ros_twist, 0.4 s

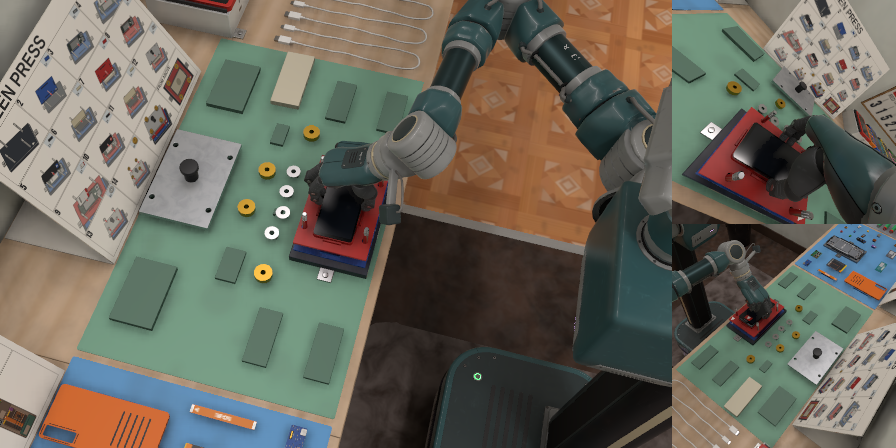R 476 -95 62, 1 -9 -100, 100 0 1, 60, tips 15 9 124, 24 84 125, 6 85 125, -10 43 56, -22 42 51. Base. Camera 351 498 1051, 11 -48 -87, -97 -26 2

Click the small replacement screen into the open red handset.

twist: {linear: {x: 0.000, y: 0.000, z: 0.000}, angular: {x: 0.00, y: 0.00, z: 0.00}}
gripper: {position: 0.069}
thumb: {thumb_x: 0.000, thumb_y: -0.016, thumb_z: 0.000}
index: {index_x: 0.000, index_y: 0.014, index_z: 0.000}
middle: {middle_x: 0.000, middle_y: 0.014, middle_z: 0.000}
ring: {ring_x: 0.000, ring_y: -0.002, ring_z: 0.004}
little: {little_x: 0.000, little_y: 0.000, little_z: 0.000}
cmd_vel: {linear: {x: 0.000, y: 0.000}, angular: {z: 0.000}}
